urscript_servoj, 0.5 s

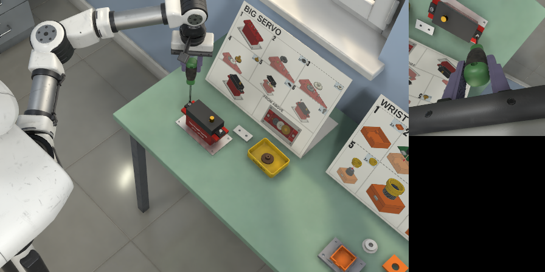R joints -46 101 81 87 80 99 98, 794 13 261, 1 0 -100, -63 78 0, 31. Torso joints 584. Camera 7 -647 1494, 43 33 -84, 66 -75 5
servoj([-0.8007, 1.7628, 1.4117, 1.5207, 1.3894, 1.7325, 1.7135])
rq_move(183)
set_torso([0.584])

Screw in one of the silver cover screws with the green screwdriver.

servoj([-0.8016, 1.8255, 1.4768, 1.5124, 1.3263, 1.6700, 0.5392])
rq_move(205)
